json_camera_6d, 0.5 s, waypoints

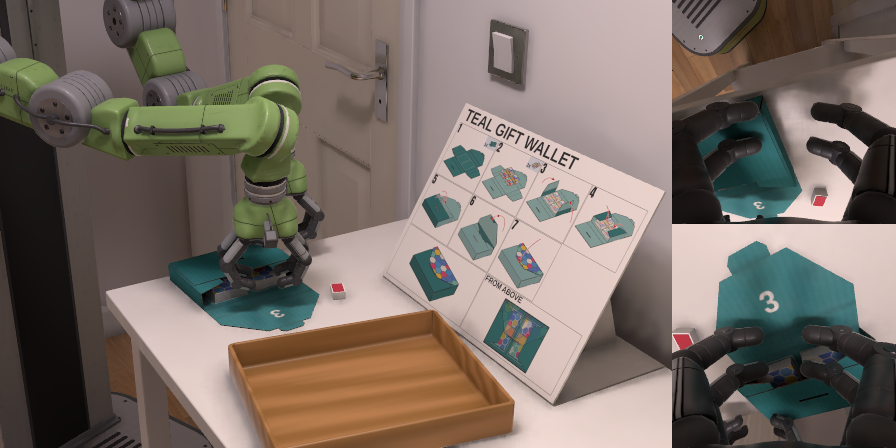R -107 89 1551, -4 87 49, -98 6 -18, 31, tips 18 -24 130, 18 23 130, -18 23 130, -18 -23 131. L -93 30 1708, 1 92 40, 97 -10 21, 43, tips 18 30 131, 18 -29 130, -18 -28 129, -18 30 131. Base. Camera 747, -1 -91 -41
{"right": {"position": [-0.107, 0.089, 1.551], "rotation": [0.186, 0.493, -0.850, -0.982, 0.059, -0.181], "gripper": 0.031, "thumb": [0.018, -0.024, 0.130], "index": [0.018, 0.023, 0.130], "middle": [-0.018, 0.023, 0.130], "ring": [-0.018, -0.023, 0.131]}, "left": {"position": [-0.093, 0.030, 1.708], "rotation": [-0.234, -0.388, 0.891, 0.972, -0.100, 0.212], "gripper": 0.043, "thumb": [0.018, 0.030, 0.131], "index": [0.018, -0.029, 0.130], "middle": [-0.018, -0.028, 0.129], "ring": [-0.018, 0.030, 0.131]}, "base": [0.000, 0.000, 0.000]}

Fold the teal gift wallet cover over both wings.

{"right": {"position": [-0.098, 0.100, 1.528], "rotation": [-0.174, 0.476, -0.862, -0.984, -0.105, 0.141], "gripper": 0.028, "thumb": [0.018, -0.023, 0.130], "index": [0.018, 0.022, 0.131], "middle": [-0.018, 0.023, 0.131], "ring": [-0.018, -0.023, 0.131]}, "left": {"position": [-0.093, 0.037, 1.712], "rotation": [-0.234, -0.392, 0.890, 0.972, -0.102, 0.210], "gripper": 0.045, "thumb": [0.018, 0.029, 0.130], "index": [0.018, -0.031, 0.132], "middle": [-0.018, -0.032, 0.132], "ring": [-0.018, 0.030, 0.131]}, "base": [0.000, 0.000, 0.000]}
